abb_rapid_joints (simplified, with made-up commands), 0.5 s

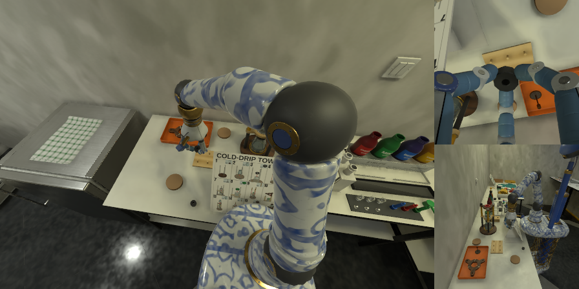R joints -31 16 14 104 -4 60 2, 373 291 253, 0 0 -100, 71 71 0, 22, tips 0 -19 146, 16 9 145, -16 9 146. Torso joints 580. Base. Head 8 53. Camera 13 162 775, 59 8 -80, 14 -99 0
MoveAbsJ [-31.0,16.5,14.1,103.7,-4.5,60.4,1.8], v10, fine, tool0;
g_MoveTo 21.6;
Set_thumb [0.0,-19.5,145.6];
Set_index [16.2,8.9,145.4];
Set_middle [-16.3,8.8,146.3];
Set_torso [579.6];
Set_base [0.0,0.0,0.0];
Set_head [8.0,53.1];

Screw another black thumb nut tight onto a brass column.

MoveAbsJ [-18.7,20.2,18.1,84.6,-6.6,76.3,-49.9], v300, fine, tool0;
g_MoveTo 6.7;
Set_thumb [0.0,-5.2,139.1];
Set_index [-2.7,-0.3,134.5];
Set_middle [4.9,-3.9,133.3];
Set_base [0.0,-0.1,0.0];
